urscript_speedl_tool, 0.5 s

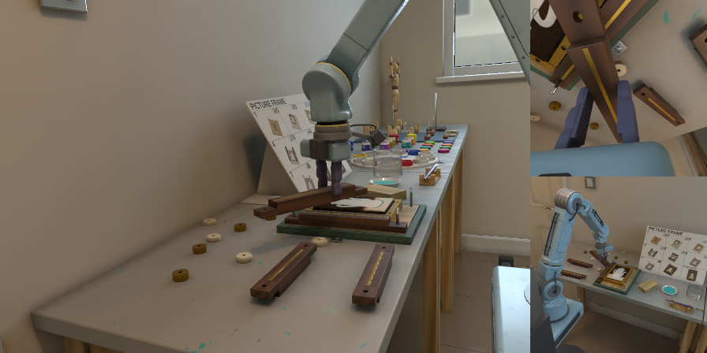R 115 198 806, -1 100 -1, 52 0 -86, 29. Base. Camera 304, -1 20 98, 100 7 0

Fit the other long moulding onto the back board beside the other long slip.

speedl(in_tool([0.227, -0.055, -0.002, 0.00, 0.01, 1.00]), a=5)
rq_move(255)
set_base([0.000, 0.000, 0.000])
